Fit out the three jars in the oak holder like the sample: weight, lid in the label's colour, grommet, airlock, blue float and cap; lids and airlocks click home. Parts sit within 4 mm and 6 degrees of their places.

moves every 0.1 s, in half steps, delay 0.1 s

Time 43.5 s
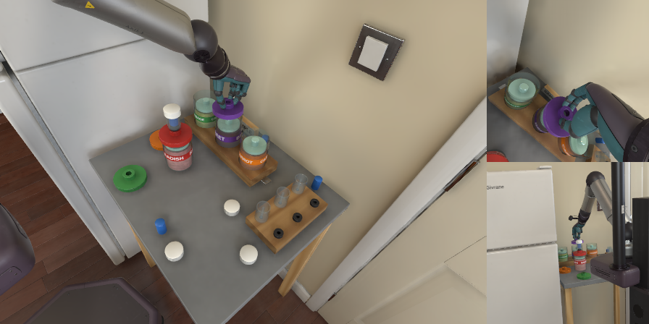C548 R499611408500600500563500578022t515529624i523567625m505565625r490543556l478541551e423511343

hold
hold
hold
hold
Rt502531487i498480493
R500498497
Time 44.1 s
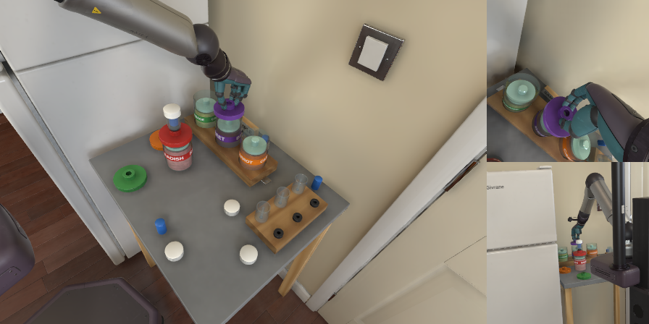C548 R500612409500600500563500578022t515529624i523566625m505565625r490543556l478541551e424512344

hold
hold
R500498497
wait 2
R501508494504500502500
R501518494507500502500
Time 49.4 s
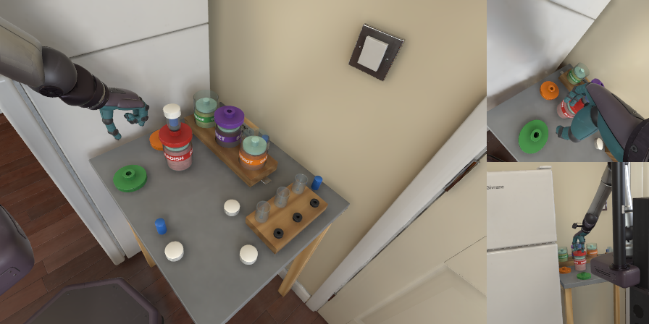C548 R438614377500600501553500585052t515514625i524580625m506580625r490540566l478539560e404490306

R480552473498496501500e582518496
R475582466500496500500e623536511
R472608466500494500500e660562531
R476620471e676588546
R481610481e660596551
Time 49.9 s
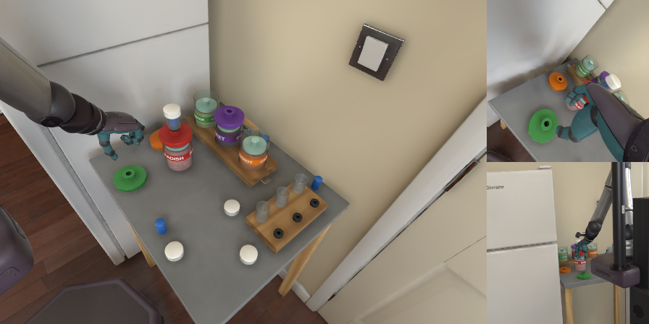C548 R434629372500600500550500586052t515514625i524580625m506580625r490540566l478539560e427498309

R488594487500498500500
R492564493500498500500
hold
R498514497
hold
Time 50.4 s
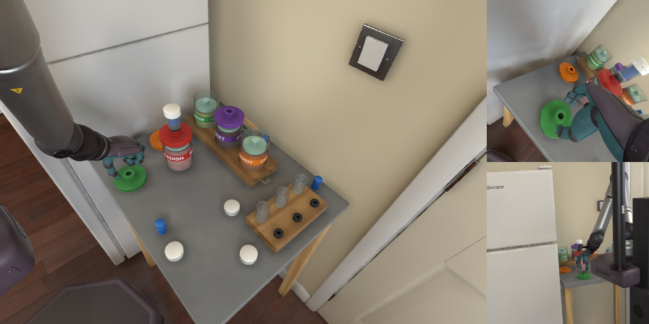C548 R432642370500600500549500587052t515514625i524580625m506580625r490540566l478539560e444510316

hold
hold
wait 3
R500510497t500505500i500495500m501495500
R502522499
R502530499t500505500i500495500m500496500
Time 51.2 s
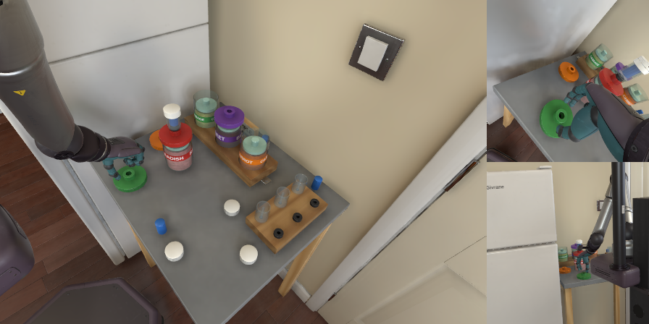C548 R433644370500600500549500587043t515518625i524576625m507576625r490540566l478539560e445512316

R502530499t500504500i500495500m500496501
R500522497t500505500i500495500m500496501
Ri500495500m500495500
Rt500505500i500495500m500494500
Rt500505500i500495500m500494500
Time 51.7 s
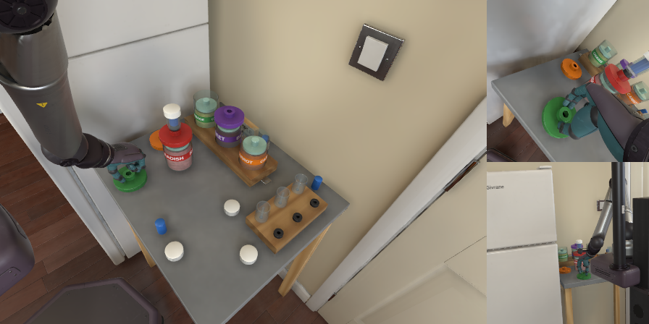C548 R433648370500600500549500587031t515523625i524569626m506570626r490540566l478539560e449516319

Rt500505500i500495500m500494500
Rt500501500i500499500m500494500
Rt500507498i500496499m500497498
Rt502521494i499490497m499492496r500501498l501501498
Rt503533488i498485495m499487494r500500497
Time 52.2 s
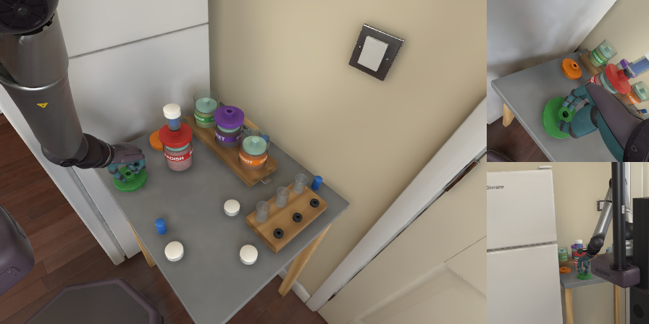C548 R433648370500600500549500587024t515526624i524566625m506565625r490540565l479539559e449517319

Rt503526491i498487496m500489496r500500497l501501497
Ri498486496m500489496r500500497
Rr500500497l500500498
R499496498r500500497l500500498
R499476498
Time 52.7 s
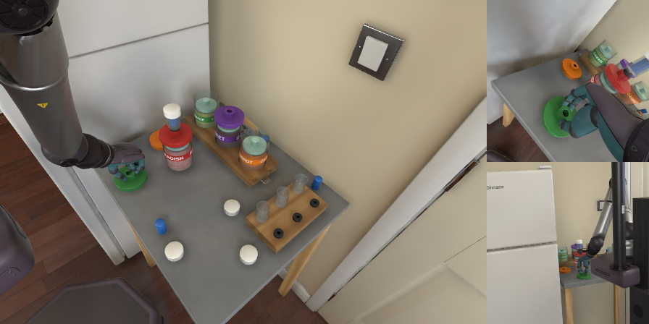C548 R433648370500600500549500587022t514528624i525566626m506564625r490540561l479540555e449516319

R498450501t504524492r500501497l500501498
R503416510
R506390525i497485495r500501498l500501498
R514378549
R517380567r499501498l500501498
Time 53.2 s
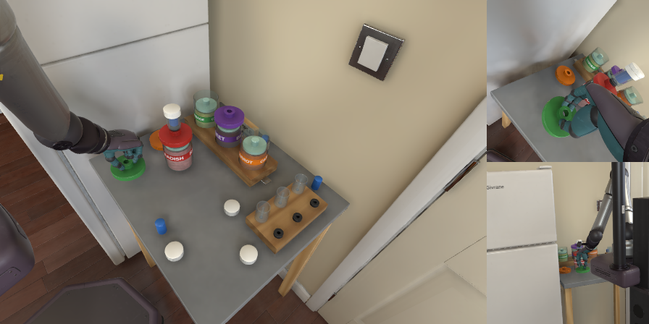C548 R434633373500600500549500587022t515528624i524566626m506564625r490541557l478541552e431501312

R517402570
R516426562e409468505
R514448552e438482514
R515458546
R515464544
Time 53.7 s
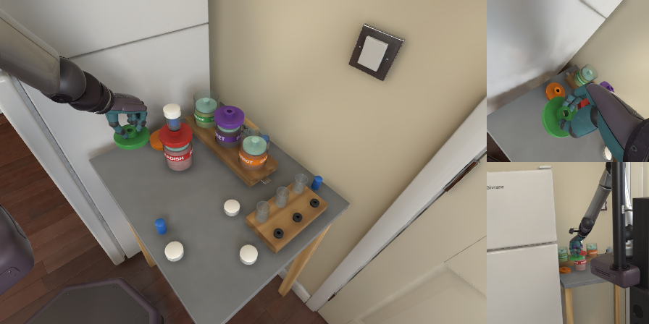C548 R437618385500600500549501587022t515528624i524566626m506564625r490542556l478542551e412493313

R515468544
R517470543
R519472543502498499500
R521472542
R521474539
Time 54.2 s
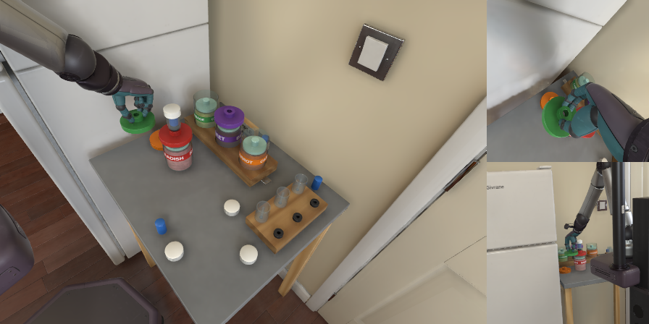C548 R440613394500600500549500587022t515528624i524566626m506564625r490542556l478542551e399493322

R521476539
R534472557
R556468578
R579466596
R597470600e507552594
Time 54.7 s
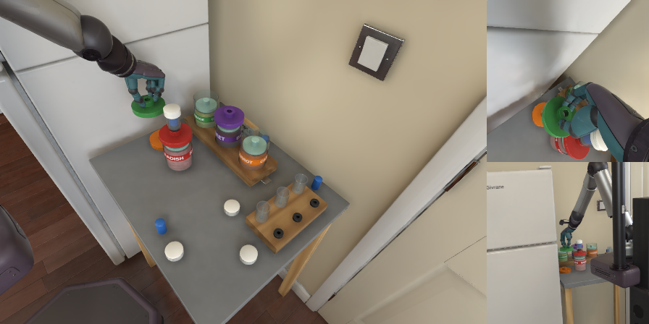C548 R449608407500600500548500587022t515528624i524566626m506564625r490542556l478542551e394497333

R610478595
R620488588t503525492i498484495r500501500
R626502579t504527490m500488495
R626516569t504530488i497482493m500487494
R606532553t505534486i496480493m499485494
